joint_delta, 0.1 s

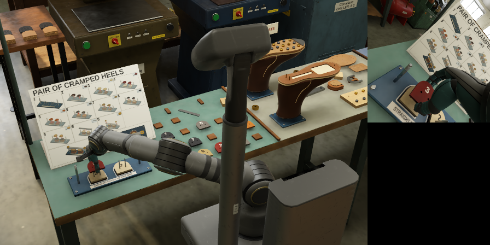R joints -77 58 -55 76 30 35 30, 520 355 71, 0 0 -100, 100 1 0, 50, tips 13 8 104, 18 70 105, 3 70 105. Torso joints 523. Base. Camera -726 586 1133, 74 -34 -59, -43 -90 -2

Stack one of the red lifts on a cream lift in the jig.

R502503502500501496500485t501512499i499492500m500496499 B500500500
